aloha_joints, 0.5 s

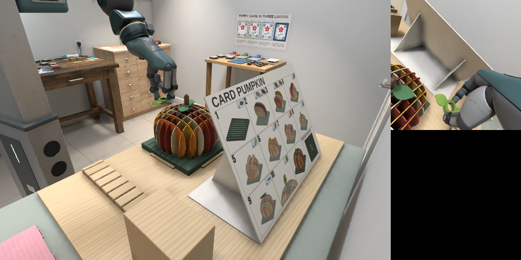R joints 102 58 96 -11 0, -57 -600 1061, 0 0 -100, -22 -98 0, 11, tips 15 29 124, 15 65 125, 6 44 67. Torso joints 941. Base. Camera -486 -889 1246, 80 37 -47, 43 -90 1
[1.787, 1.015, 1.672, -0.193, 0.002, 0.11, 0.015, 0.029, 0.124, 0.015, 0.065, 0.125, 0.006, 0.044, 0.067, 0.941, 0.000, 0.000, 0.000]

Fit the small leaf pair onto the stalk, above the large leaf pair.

[1.789, 1.016, 1.670, -0.191, 0.000, 0.00, 0.016, 0.033, 0.123, 0.016, 0.061, 0.124, 0.006, 0.044, 0.068, 0.941, 0.149, -0.015, -0.207]
